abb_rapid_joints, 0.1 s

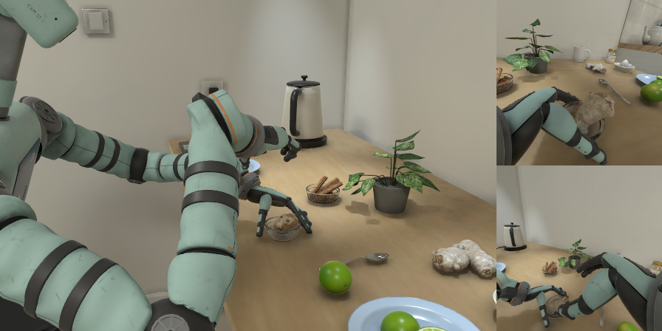R joints 69 46 -16 123 81 -90 100, 569 -56 200, 9 70 -71, 98 6 18, 62, tips 13 2 104, 18 76 106, 4 77 105. L joints 63 45 -39 101 64 -52 90, 631 30 17, -1 -77 -64, -100 0 2, 81, tips 13 12 103, 18 -90 104, 4 -97 104. Torso joints 92. Camera 351 -819 432, 23 93 -29, 97 -24 -1
T_ROB_R: MoveAbsJ [68.8,46.1,-16.4,122.5,81.0,-89.8,100.0], vmax, fine, tool0;
T_ROB_R: g_MoveTo 61.8;
T_ROB_R: Set_thumb [12.5,2.1,104.5];
T_ROB_R: Set_index [17.9,76.2,105.6];
T_ROB_R: Set_middle [3.6,76.9,105.4];
T_ROB_L: MoveAbsJ [62.6,45.1,-39.2,101.3,64.5,-52.5,89.7], vmax, fine, tool0;
T_ROB_L: g_MoveTo 80.6;
T_ROB_L: Set_thumb [12.8,11.5,102.9];
T_ROB_L: Set_index [17.6,-90.0,103.9];
T_ROB_L: Set_middle [4.0,-97.3,103.7];
Set_torso [91.8];

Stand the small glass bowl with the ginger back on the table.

T_ROB_R: MoveAbsJ [68.8,46.1,-16.4,122.6,80.9,-89.8,100.1], vmax, fine, tool0;
T_ROB_R: g_MoveTo 70.2;
T_ROB_R: Set_thumb [12.5,-3.4,104.5];
T_ROB_R: Set_index [17.9,81.7,105.6];
T_ROB_R: Set_middle [3.6,81.9,105.4];
T_ROB_L: MoveAbsJ [62.9,45.8,-39.1,101.7,65.5,-53.0,90.0], vmax, fine, tool0;
T_ROB_L: Set_thumb [13.0,10.5,103.3];
T_ROB_L: Set_index [17.6,-88.7,104.0];
T_ROB_L: Set_middle [1.5,-92.3,104.7];
